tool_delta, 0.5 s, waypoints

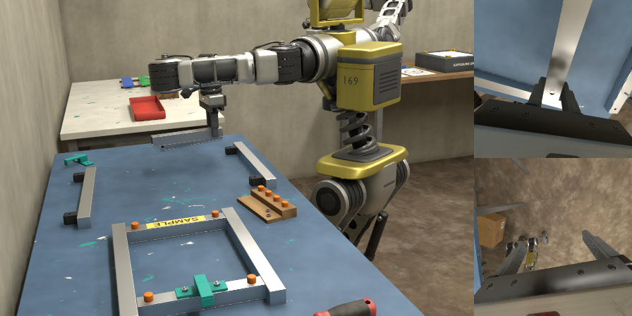R 303 305 2106, 0 100 0, 71 0 70, 110. L -95 440 1650, 1 100 -1, -34 1 94, 30. Base. Camera 533, -1 31 95, 100 5 0

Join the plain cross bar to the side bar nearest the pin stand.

R501500500500500500500 L479524528499500512490 B500500500
